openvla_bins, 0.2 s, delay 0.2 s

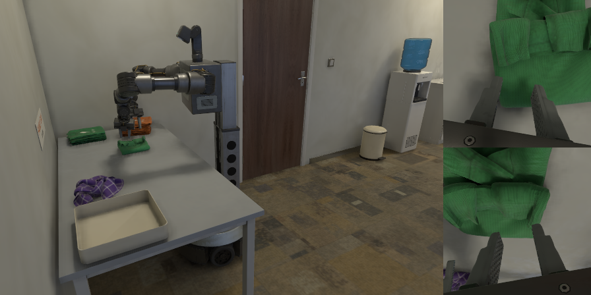R -550 -131 1917, 20 98 -7, 78 -12 62, 35. L -583 -70 1791, -17 72 68, 98 6 19, 35. Base. Camera 1454, -2 -93 -36

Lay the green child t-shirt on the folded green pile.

117 129 123 129 105 124 82 142 130 119 121 141 150 81 128 128 128
